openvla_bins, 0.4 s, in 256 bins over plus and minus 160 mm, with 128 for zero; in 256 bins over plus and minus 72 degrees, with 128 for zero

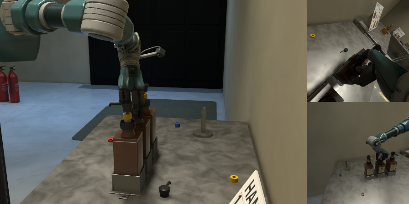R -50 29 1067, 0 96 28, 13 27 -95, 49, tips 15 15 124, 24 78 125, 6 79 125, -10 40 66, -21 39 59. Base. Camera 506, 0 -96 -27

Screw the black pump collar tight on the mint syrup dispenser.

128 127 128 128 106 122 92 128 134 128 128 122 128 128 122 128 128 129 128 128 128 128 128 128 128
